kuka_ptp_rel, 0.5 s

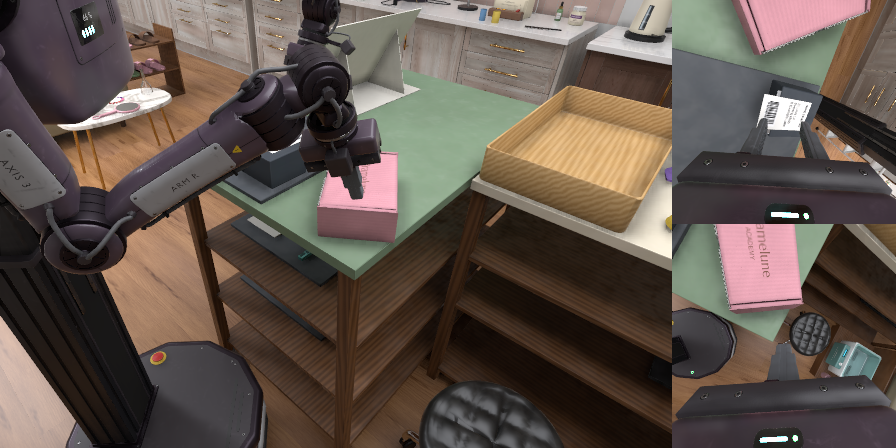R joints 5 -8 -17 114 1 -102 -64, 489 -56 171, 29 20 -94, 95 -21 25, 0. L joints 117 63 -136 102 -72 30 -91, 389 317 172, -28 -27 -92, -52 -76 38, 46. Torso joints 850. Base. Camera 417 -625 544, 6 79 -61, 100 -6 1

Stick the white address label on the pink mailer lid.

R: PTP_REL {A1 -0.10, A2 0.01, A3 0.03, A4 0.17, A5 -0.01, A6 -0.04, A7 -0.04}
L: PTP_REL {A1 -7.07, A2 0.48, A3 3.01, A4 -4.08, A5 0.06, A6 -0.63, A7 -13.57}
